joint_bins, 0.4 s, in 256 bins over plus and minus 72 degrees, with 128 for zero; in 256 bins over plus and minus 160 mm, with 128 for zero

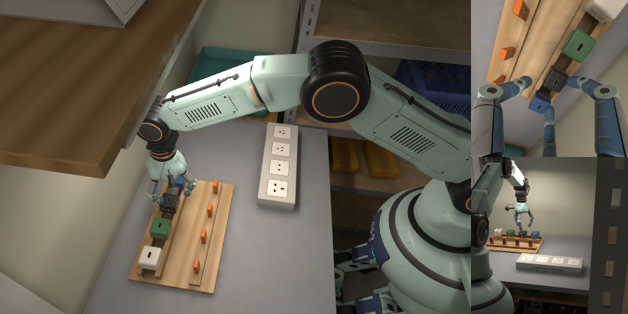R joints -1 48 63 0 61 0, 630 9 920, 1 0 -100, 100 1 1, 64, tips 0 -41 147, 34 20 146, -35 20 146. Torso joints 278. Base. Camera 398 439 1597, 9 -64 -76, -99 -17 2

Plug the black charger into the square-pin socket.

128 133 128 128 123 127 117 128 128 128 128 128 128 128 128 128 128 128 128 128
